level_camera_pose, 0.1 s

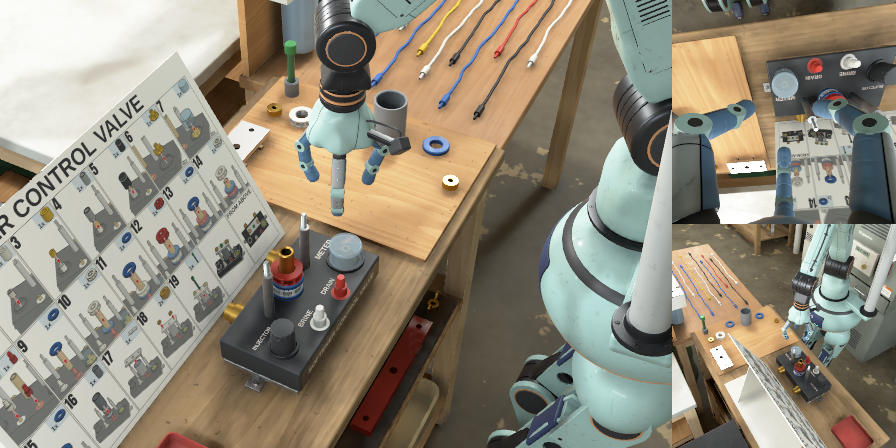R 12 875 953, -1 100 0, -90 -1 -44, 71, tips 0 -44 146, 38 22 146, -38 22 146. Base. Camera 1067, 1 71 71, 100 -1 0
R503719488499600500410499456071t500500500i500500500m500500500 B500500500

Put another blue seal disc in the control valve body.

R512718498500600500408500462071
